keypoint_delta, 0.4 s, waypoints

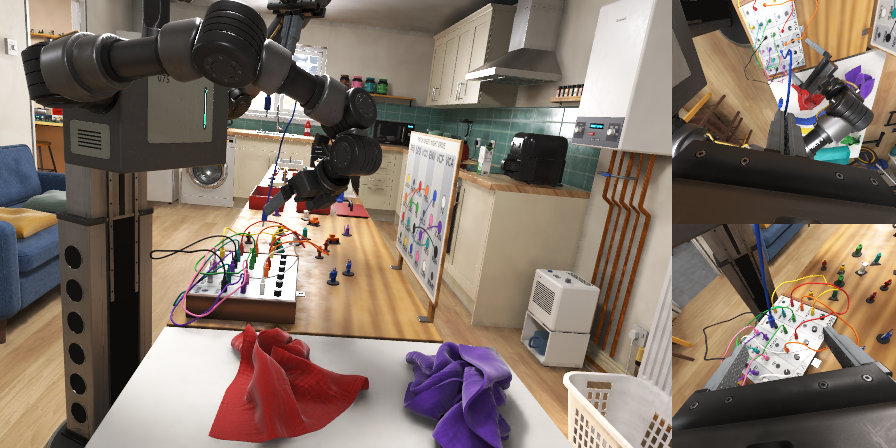R -75 197 944, -57 62 54, 69 0 72, 104. L -109 -120 977, -11 96 -27, 89 -3 -45, 3. Base. Camera 1215, 2 23 97, 100 -10 0

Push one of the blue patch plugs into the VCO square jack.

R500500500501500500501500500 L487495488489496493496495488 B500500500
